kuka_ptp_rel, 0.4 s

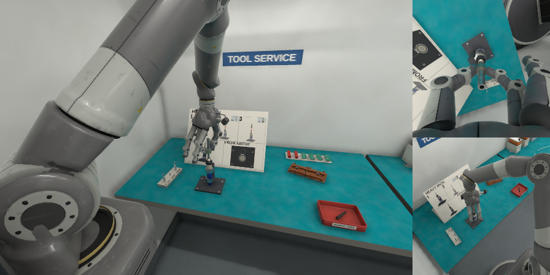R joints 45 42 48 102 -54 64 -147, 596 -83 200, -2 2 -100, -84 54 3, 17, tips 0 -22 175, 30 95 176, 0 18 177, -30 94 176. Torso joints 827. Base. Camera -97 -284 590, 87 26 -43, 26 -96 -5

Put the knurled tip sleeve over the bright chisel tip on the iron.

PTP_REL {A1 0.06, A2 2.47, A3 0.74, A4 0.01, A5 -3.25, A6 -0.06, A7 -13.33}
GRIP(2.1)
